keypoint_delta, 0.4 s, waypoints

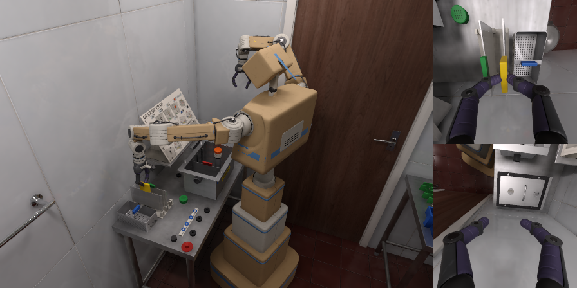R 163 666 1695, 0 100 0, -95 0 32, 55, tips 0 -36 146, 0 35 146. L -376 960 1086, 0 100 0, -38 0 -93, 6, tips 0 10 145, 0 -12 146. Base. Camera 1173, 0 55 84, 100 0 0

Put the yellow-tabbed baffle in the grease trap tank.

R500500500505500498496500501t500500500 L579369488502499504499499493t500481489i500530483 B500500500
